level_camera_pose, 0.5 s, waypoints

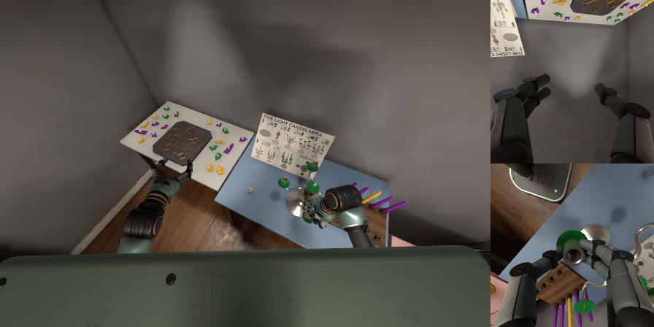R 274 689 183, -4 100 5, -37 -6 93, 19, tips 0 -18 144, 12 18 145, -12 17 145. L -252 506 325, 6 25 97, -98 -17 10, 68, tips 0 43 146, 12 -41 147, -12 -42 147. Base. Camera 1683, 0 84 54, 100 0 0
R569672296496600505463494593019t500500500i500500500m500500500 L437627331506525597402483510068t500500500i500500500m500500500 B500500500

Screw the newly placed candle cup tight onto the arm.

R569673296496600505507495600004t500520491i500485494m500485495
